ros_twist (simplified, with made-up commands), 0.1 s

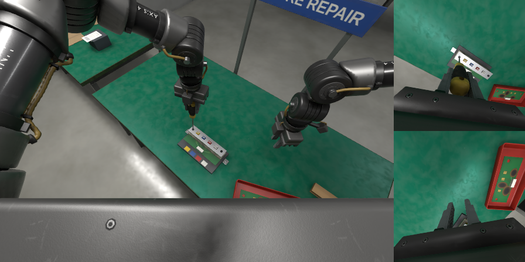R 396 -299 963, 0 0 -100, -100 0 0, 26. L 519 18 1006, 0 0 -100, -37 -93 0, 31. Base. Head 0 60. Camera 117 0 1526, 50 0 -87, 0 -100 0

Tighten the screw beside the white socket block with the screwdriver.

right_twist: {linear: {x: 0.000, y: 0.000, z: 0.000}, angular: {x: 0.00, y: 0.00, z: 0.00}}
right_gripper: {position: 0.026}
left_twist: {linear: {x: 0.001, y: -0.002, z: 0.086}, angular: {x: 0.00, y: 0.01, z: 0.53}}
left_gripper: {position: 0.000}
cmd_vel: {linear: {x: 0.000, y: 0.000}, angular: {z: 0.00}}
head: {pan: 0.00, tilt: 0.00}
